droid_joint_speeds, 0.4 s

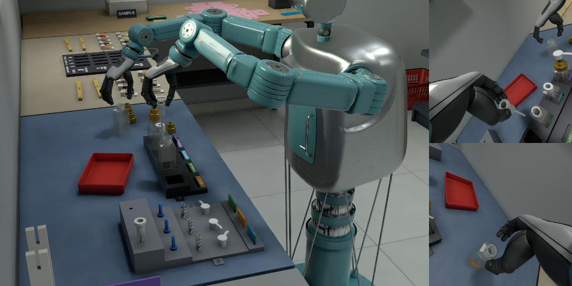R joints 110 55 -102 74 98 -51 -2, 641 -358 140, 0 0 -100, 94 35 0, 56, tips 15 11 124, 24 82 125, 7 82 125. L joints 114 15 -83 85 74 -78 52, 571 -7 251, 0 0 -100, -94 34 0, 19, tips 15 -29 124, 24 -62 125, 7 -63 125. Torso joints 260. Base. Camera 861 1461 839, -26 -86 -43, -96 29 0

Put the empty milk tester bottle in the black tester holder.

[0.00, 0.00, 0.00, 0.00, 0.00, 0.00, 0.00, 0.42, 0.000, 0.000, 0.000, 0.000, 0.000, 0.000, 0.000, 0.000, 0.000, -0.01, -0.13, 0.00, 0.03, -0.05, -0.03, 0.16, 0.96, 0.000, 0.000, 0.000, 0.000, 0.000, 0.000, 0.000, 0.000, 0.000, 0.000, 0.000, 0.000, 0.000]
